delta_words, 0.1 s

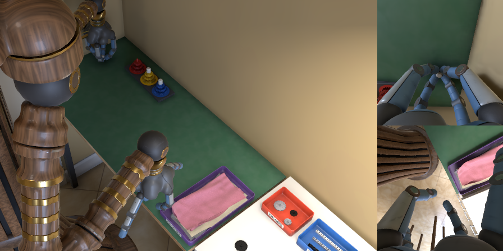R -73 1323 849, -3 100 4, 83 5 -55, 28, tips 0 -24 179, 146 0 157, 0 24 179, -146 0 158. L -340 1497 1708, 0 100 0, -100 0 8, 11, tips 0 13 178, 16 -1 178, -1 -18 179, -15 1 179. Base. Camera 2297, 2 75 66, 100 -3 0

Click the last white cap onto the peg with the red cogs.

R tipaway 0t500500500i500500500m500500500r500500500 L right 0 close 11t500486491i481501489m500521487r522498487 B500500500
